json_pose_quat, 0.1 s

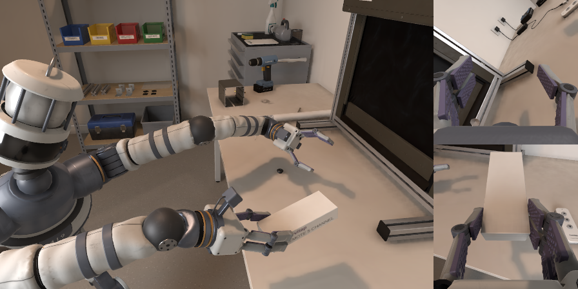R 610 247 904, 45 81 -37, 88 -48 0, 59. L 570 596 895, 96 -28 -2, -19 -61 -77, 88. Camera 788 -140 1339, -55 67 -50, 78 63 -1
{"right": {"position": [0.610, 0.247, 0.904], "rotation": [0.285, -0.712, -0.422, -0.483], "gripper": 0.059}, "left": {"position": [0.570, 0.596, 0.895], "rotation": [0.205, -0.595, 0.393, -0.670], "gripper": 0.088}}

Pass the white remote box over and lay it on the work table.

{"right": {"position": [0.621, 0.244, 0.857], "rotation": [0.246, -0.755, -0.411, -0.447], "gripper": 0.057}, "left": {"position": [0.570, 0.596, 0.896]}}
